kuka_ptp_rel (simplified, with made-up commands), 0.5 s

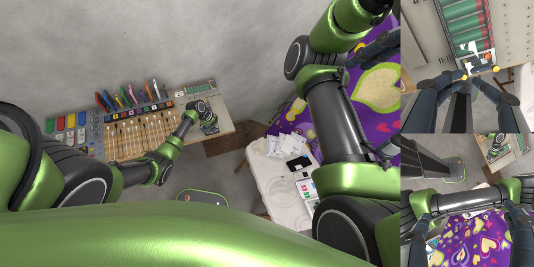R joints -3 76 130 -2 114 2, 271 -207 1622, 0 0 -100, 100 0 0, 126, tips 0 -75 146, 12 74 147, -12 74 147. L joints -15 12 71 40 -73 101, 523 32 914, -1 -1 -100, 8 -100 1, 15, tips 0 17 146, 12 -15 147, -12 -16 147. Torso joints 832. Base. Head 10 66. Camera 94 10 1814, 40 7 -91, 17 -99 0

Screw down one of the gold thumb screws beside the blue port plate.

R: PTP_REL {A1 -0.02, A2 -0.08, A3 -0.10, A4 -0.01, A5 0.15, A6 0.01}
L: PTP_REL {A1 -5.52, A2 -4.08, A3 3.67, A4 -28.41, A5 20.58, A6 54.55}
